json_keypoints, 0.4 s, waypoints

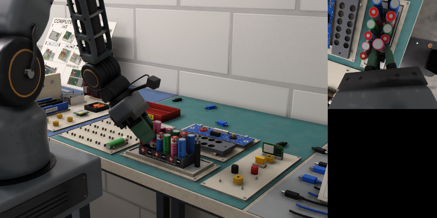R 422 -24 865, 21 -58 -79, -94 -34 0, 16. Base. Camera -319 -603 1213, 78 56 -29, 58 -81 -1
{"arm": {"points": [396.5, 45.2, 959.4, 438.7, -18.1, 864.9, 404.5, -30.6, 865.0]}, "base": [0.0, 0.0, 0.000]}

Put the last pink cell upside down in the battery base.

{"arm": {"points": [396.2, 44.7, 950.4, 430.9, -21.3, 855.8, 412.0, -28.2, 855.9]}, "base": [0.1, 0.0, 0.000]}
